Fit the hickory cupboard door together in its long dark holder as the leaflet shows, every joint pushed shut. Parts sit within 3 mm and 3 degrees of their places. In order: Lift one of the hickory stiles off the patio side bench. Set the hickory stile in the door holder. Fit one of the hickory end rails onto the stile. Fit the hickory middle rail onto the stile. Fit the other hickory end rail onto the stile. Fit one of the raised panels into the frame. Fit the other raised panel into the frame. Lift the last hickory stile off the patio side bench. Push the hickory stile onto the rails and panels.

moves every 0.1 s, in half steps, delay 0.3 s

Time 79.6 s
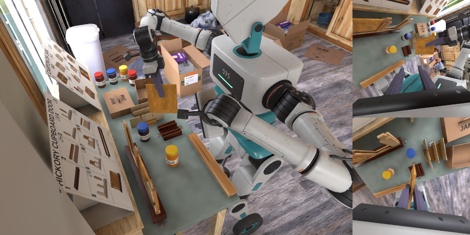C544 R477652448518598494519502598014e469603524 L511636394483571568483430569047e585609313

R450458421500552500500
R440470417502552500500
R432476415502552502500
R428480415500550502500
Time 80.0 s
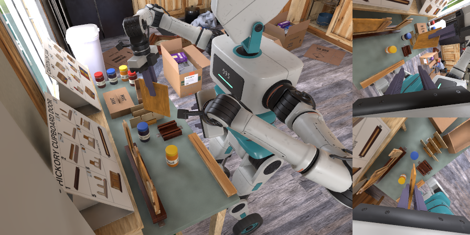C544 R467640429515598489559500581014e469594511 L511636394483571568483430569047e585609313

R428482417500548502500
R435488429500542502500
R449496443500534502500
R467514465500522504500
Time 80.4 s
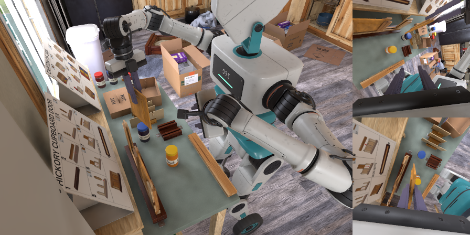C544 R454635413511598486582499557014e471590490 L511636394483571568483430569047e585609313

R484530484500510504500
R494530496
R498518500498500500500
R500508502
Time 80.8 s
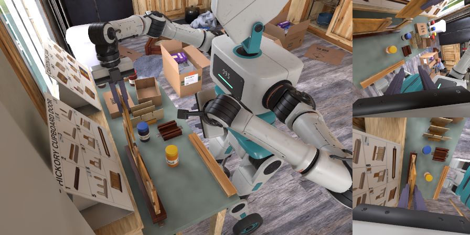C544 R447638404507599485591500541014e472591480 L511636394483571568483430569047e585609313

R500502500
hold
hold
hold
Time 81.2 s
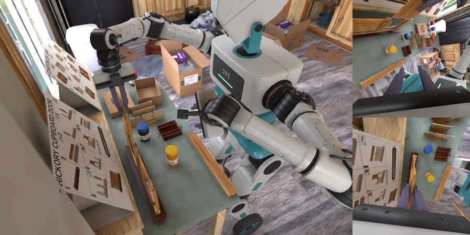C544 R447640404507598484591500541014e471593482 L511636394483571568483430569047e585609313

R502502500
R502504500
R502508500500502500500
R502510500
R500510502
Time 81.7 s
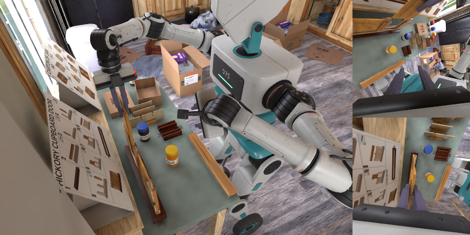C544 R447641404507598484591500541014e471593482 L511636394483571568483430569047e585609313

R500508502
R500508500
R500510500
R500510500
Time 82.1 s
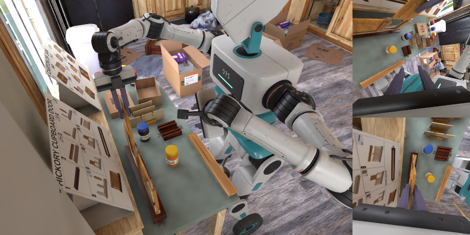C544 R447643404507598484591500541014e470594483 L511636394483571568483430569047e585609313

R500510500e500498502
R500510500
R500508500
R500510500
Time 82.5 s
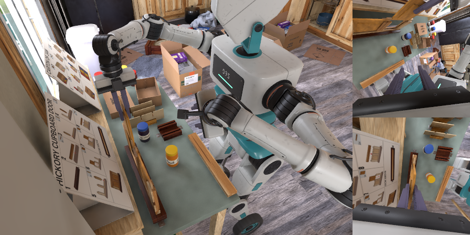C544 R447646404507598484591500541014e470594483 L511636394483571568483430569047e585609313

R500510500
R500510500
R500508500
R500506502
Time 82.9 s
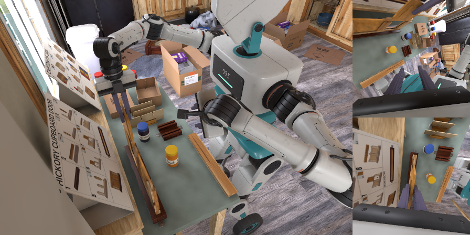C544 R447648404507598484591500541014e470595484 L511636394483571568483430569047e585609313

hold
R500500500
hold
hold
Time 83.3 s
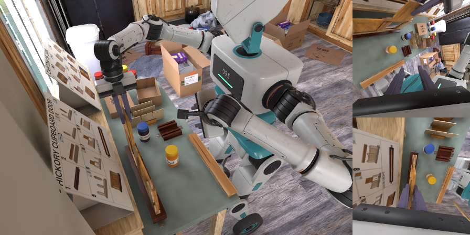C544 R447649405507598484591500541014e469596484 L511636394483571568483430569047e585609313

hold
R502520500
R502542500
R500562502
R498570500
R500574500
